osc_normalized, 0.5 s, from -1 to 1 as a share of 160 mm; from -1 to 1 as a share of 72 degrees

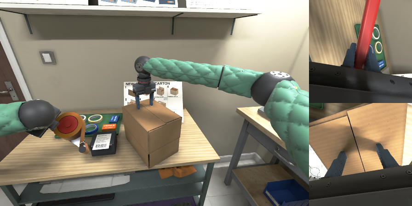R 831 69 231, 0 0 -100, 56 -83 0, 69. L 636 457 234, 63 49 -60, 77 -35 53, 22. Base. Camera 152 7 572, 90 1 -44, 2 -100 0

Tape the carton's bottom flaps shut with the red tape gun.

[0.004, -0.001, -0.003, 0.000, 0.000, 0.000, -0.27, 0.186, -0.675, 0.485, 0.064, -0.115, -0.134, 1.00, -0.001, 0.000, 0.001]
